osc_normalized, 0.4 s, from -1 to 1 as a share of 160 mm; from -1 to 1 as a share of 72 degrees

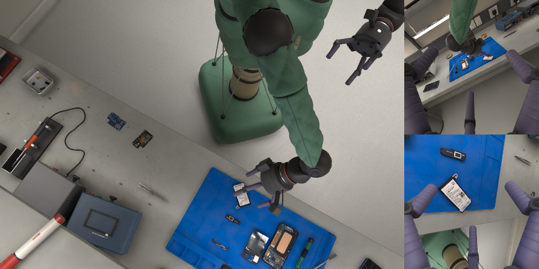R 638 -286 74, 4 -65 -76, 2 -76 65, 102. L 421 26 299, 56 -82 -9, -83 -56 3, 102. Camera 723 -457 1025, -30 9 -95, 26 97 1

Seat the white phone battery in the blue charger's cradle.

[0.001, 0.008, -0.001, 0.000, 0.000, 0.000, -1.00, -0.002, 0.000, 0.001, 0.000, 0.000, 0.000, -1.00]
